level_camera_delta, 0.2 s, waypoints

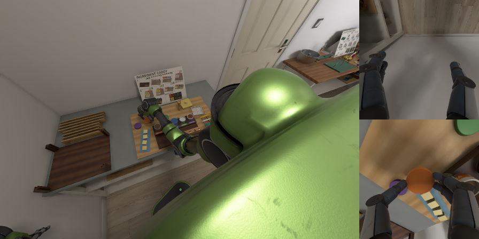R -260 792 545, -4 100 2, 94 4 -33, 50, tips 0 -32 144, 12 34 146, -12 35 146. L -638 787 -179, -14 99 2, 25 6 -97, 126, tips 0 75 145, 12 -74 147, -12 -74 147. Base. Head -45 55. Camera 871, 0 82 57, 100 0 0

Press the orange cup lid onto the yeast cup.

R575473449504523508485t500531488i500473492m500472492 L500500500500499501500 B500500500
